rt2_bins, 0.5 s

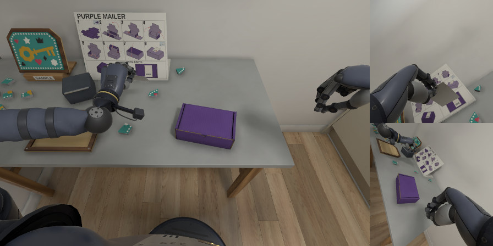R 448 -257 294, 11 13 -98, 63 76 17, 0, tips 15 42 124, 24 50 125, 6 50 125, -10 42 61, -22 40 55. L 561 288 217, 81 6 -58, -58 -3 -81, 0, tips 14 -41 123, 24 -51 125, 6 -51 125, -10 -43 56, -22 -42 51. Base. Camera 121 14 603, 57 11 -81, 19 -98 0

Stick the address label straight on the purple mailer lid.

0 128 128 128 128 128 128 255 128 128 128 128 128 128 128 128 128 128 128 128 128 128 128 126 33 128 127 133 86 255 128 128 128 128 128 128 128 128 128 128 128 128 128 128 128 128 128 128
